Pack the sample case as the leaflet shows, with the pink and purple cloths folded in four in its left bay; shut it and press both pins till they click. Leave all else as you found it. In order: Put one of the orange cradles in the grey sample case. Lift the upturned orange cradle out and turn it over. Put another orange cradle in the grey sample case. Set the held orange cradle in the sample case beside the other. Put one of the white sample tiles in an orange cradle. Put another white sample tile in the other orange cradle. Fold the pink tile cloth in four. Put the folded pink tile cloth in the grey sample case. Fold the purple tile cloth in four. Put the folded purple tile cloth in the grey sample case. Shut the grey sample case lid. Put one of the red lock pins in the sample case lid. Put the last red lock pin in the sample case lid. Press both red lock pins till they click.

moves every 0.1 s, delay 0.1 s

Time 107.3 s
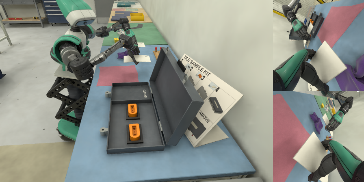C536 R496622514542591503492500600096t516487622i521613619m504606625r487608621l472604603e430593428 L490622589542590503492500600096t516516620i521390621m505397626r487395622l472399604e415613664

B485442500
B485442500
B485443500
B486445500
B487447500
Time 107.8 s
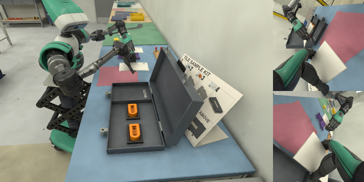C536 R491622486542591503492500600096t516487622i521613619m504606625r487608621l472604603e424593397 L485622561542590504492500600096t516516620i521390621m505397626r487395622l472399604e410613633

B487451500
B488455500
B490460500
B492466500
B493472500
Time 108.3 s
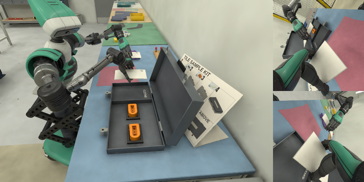C536 R487622458542590504492500600096t516487622i521613619m504606625r487608621l472604603e420593372 L480622533543590504492500600096t516516620i521390621m505397626r487395622l472399604e405613608

B494479500
Rt496506501i500500501r501494502 B496486500
hold
B500495500
B500490500
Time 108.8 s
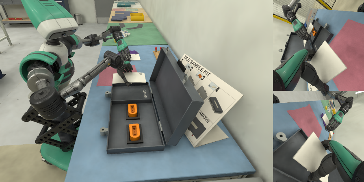C536 R485622450542590504492500600096t515487622i521615619m504607625r488608622l472604603e418593362 L479622525543590504492500600096t516516620i521390621m505397626r487395622l472399604e404613598

B499481501
B498473500
B498465500
B498458500
B498451500
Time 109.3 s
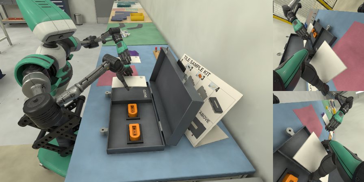C536 R486622437542590503492500600096t515487622i521615619m504607625r488608622l472604603e419593350 L479622512543590503492500600096t516516620i521390621m505397626r487395622l472399604e404613587

B498446500
B497442500
B497439500
B497437500
B497437501
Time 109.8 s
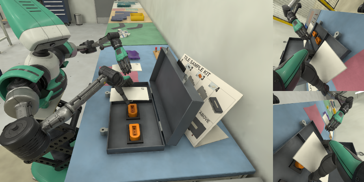C536 R487622407542591503492500600096t515487622i521615619m504607625r488608622l472604603e420593322 L481622482543590503492500600096t516516620i521390621m505397626r487395622l472399604e405613558

B497438501
B497440500
B497443500
B498448500
B498454500
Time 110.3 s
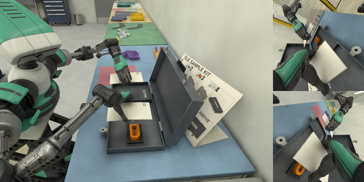C536 R488622375542591504492500600096t515487622i521615619m504607625r488608622l472604603e421593289 L482622450542590504491500600096t516516620i521390621m505397626r487395622l472399604e406613525

B498461500
B498468500
Li500504501m500508500r501504501 B499476500
B499485500
hold
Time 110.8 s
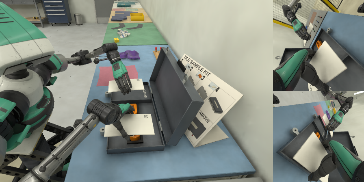C536 R489622359542591504492500600096t515487622i521615619m504607625r488608622l472604603e422593270 L482622433542590504491500600096t516516620i521390621m504397626r488395622l472399604e407613506

hold
hold
hold
hold
R506507510 L505507487
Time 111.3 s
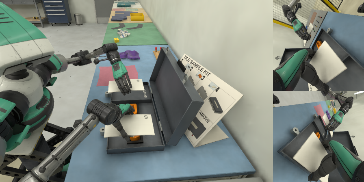C536 R489622358542591503492500600096t515487622i521615619m504607625r488608622l472604603e422593269 L482622432542590504491500600096t516516620i521391621m504397625r488395622l472399604e407613505

R513515523 L512516476
R515518526 L518523467
R513514521 L520525463
R507507512 L515520467
L510514476500501499500
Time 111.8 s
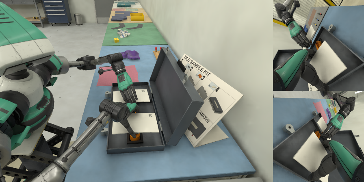C536 R495629368542591503492500600096t515487622i521615619m504607625r488608622l472604603e430594275 L490633418542591504491500600096t516516620i521391621m504397625r488395622l472399604e416619497

L504506487
L501502496
hold
hold
L500505498501500501500
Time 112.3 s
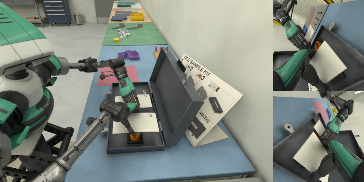C536 R495629368542591503492500600096t515487622i521615619m504607625r488608622l472604603e431595275 L492635413542590504492500600096t516516620i521391621m504397625r488395622l472399604e420621493

L500510496501501502500
L500511497501501501500
Ri501498500 L500509499
L499508500
L499508501
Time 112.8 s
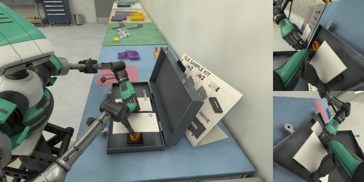C536 R495629368542591503492500600096t515487622i521614619m504607625r488608622l472604603e431595275 L493640412541591504493498600096t516516620i521391621m504397625r488395622l472399604e420622492

L499508500
L500510500t498496501i501502501m500506501r500503501
Lt500498500i500501500m500502500r500501500
L501502500t500501500i500499500m500499500r500499500
Lt500501499i500499499m500499500r500498500l500499499
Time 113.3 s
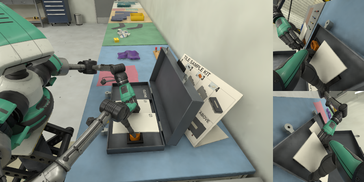C536 R495629368542591503492500600096t515487622i521613619m504607625r488608622l472604603e431595275 L492643412541591504493499600096t515517620i521390621m504397625r488395622l472399604e419624492

Lt500502499i500498499m500498500r500498500l500498499
L500501500t500502499i500498498m500497500r500497499l500497498
Lt500504498i500493496m500493497r500493496l500495497
Lt501507496i500491494m500488493r500491494l499487491
Lt499506497i500494497m500488493r500492495
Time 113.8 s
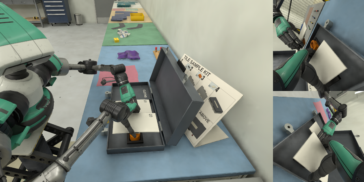C536 R495629368542591503492500600096t515487622i521613619m504607625r488608622l472604603e431595275 L493644412541591504493498600096t516522618i521384618m504391624r488389619l473397603e419624492

Lt499502498i500498499r500493496
Lt499499500i500501501l500495496
hold
R499500501 L500497500
R500506507t498505501 L499487501
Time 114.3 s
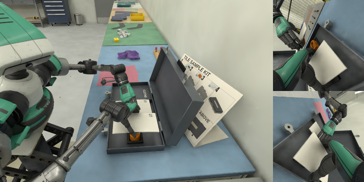C536 R495629368542591503492500600096t515487622i521613619m504607625r488608622l472604603e431595275 L493644412541591504493498600096t515525616i521381616m504381618r488380614l472384594e419624492

R501513514 L499476502500499500500
R501514515 L497475505499495502500
R501511512 L495481509497490503500
R500506507 L493486512496485504500
L492489514496483505500
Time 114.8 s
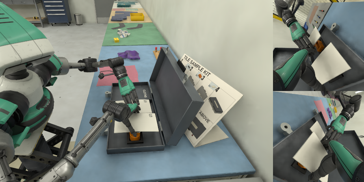C536 R495635374542591503492500600096t516487622i521613619m504607625r488608622l472604603e435596278 L491634415538592506483501599096t515525616i521381616m504381618r488380614l472384593e420621493

L492490515496483505500e490491512
R500499500 L493490515496483505500
L492491516496483505500
L492491516496482505500
L492491516496482505500
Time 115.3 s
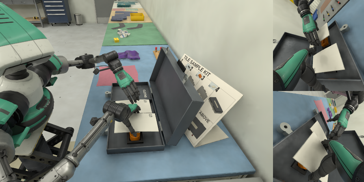C536 R496635374542591503492500600096t516487622i521613619m504607625r488608622l472604603e435597279 L486629423527596509452505588096t515525616i521381616m504381618r488380614l472384593e414617499

L492491516496483505500
L492492515496483505500
L492491516496483505500
L492491516496483505500
L492491516496483505500
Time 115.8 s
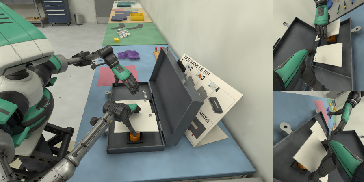C536 R496635374542591503492500600096t516487622i521613619m504607625r488608622l472604603e435597279 L482625432516598508426506567096t515525616i521381616m504381618r488380614l472384593e409614503

L492491516496482505500
L492491517496482506500
L492491517496483506500
L493491516496483505500
L493492514497485504500
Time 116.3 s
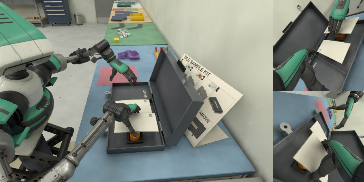C536 R496635374542591503492500600096t516487622i521613619m504607625r488608622l472604603e435597279 L477620440504600503408503540096t515525616i521381616m504381618r488380614l472384593e404610507

L494493511498488504500
L496496507499493502500
hold
L500500500
hold
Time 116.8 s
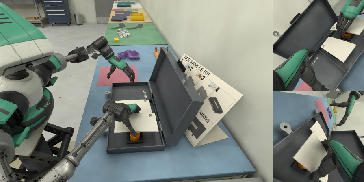C536 R495635374542591503492500600096t516487622i521613619m504607625r488608622l472604603e435597279 L475618444500600500403500526096t515525616i521381616m504381618r488380614l472384593e402608508

R499500500
R498507501500499498500
R497514501500498497500t496506501i500499501r502493501e497502497
R497515500500499497500
R499511500
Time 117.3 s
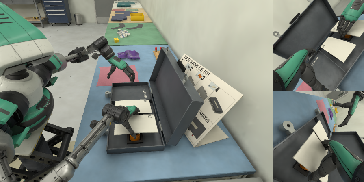C536 R495639375545589504490501599096t516487622i521614619m504607625r488608621l472604603e434597278 L475618444500600501403500526096t515525616i521381616m504381618r488380614l472384593e402609508

R499510500
R500509500
R500512499t498506501r501494502
R500514500t499504501i500499500m501494501r500496501
R501512500t500501500m500498500r500498501
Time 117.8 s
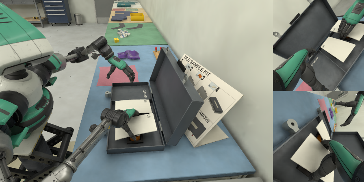C536 R494643374546589504490500600096t514488622i521614619m504606625r489609621l472604603e434599278 L475618444500600501403500526096t515525616i521381616m504381618r488380614l472384593e402608508

Rt499499500i500501500m500502500r500501500
Rt500499499i500502499m500503499r500501499l500501499
Rt500499499i500503498m500503498r500502499l500502499
R501504501500499501500t500499499i500503498m500503498r500502498
Rt500495498i500506496m500507496r500507496l501506496
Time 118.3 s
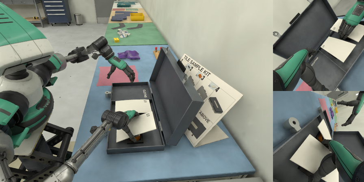C536 R495645374546589504490500600096t514484620i521616618m504609624r489611620l472605602e434599278 L475618444500600501403500526096t515525616i521381616m504381618r488380614l472384593e402609508

R500501500t501490495i500506496m500510494r500508495l500512490
Rt501490494i500504498r499507495l500510492
Rt502494496i499500500l500505496
Rt499499499i500497502
Rt499501501i500497502
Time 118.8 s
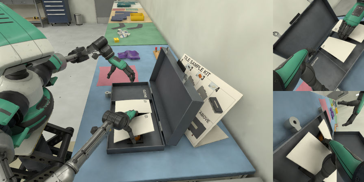C536 R495646374546589505490500599096t516473614i521621614m504619618r488620613l472616593e434600278 L475618444500600501403500526096t515525616i521381616m504381618r488380614l472384593e402609508

R500498500
R499487499i500499501
R499476498500501500500
R498475495501505502500
R497480492502510504500
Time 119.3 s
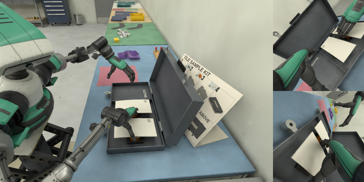C536 R495639374545589504491500600096t515474616i521619616m504619618r488620613l472616593e434598277 L475618444500600501403500526096t515525616i521381616m504381618r488380614l472384593e402609508

R496485489503515505500
R496488487503517506500e491492493
R495490486504517507500e490492493
R495490486504517507500
R495491486504517506500
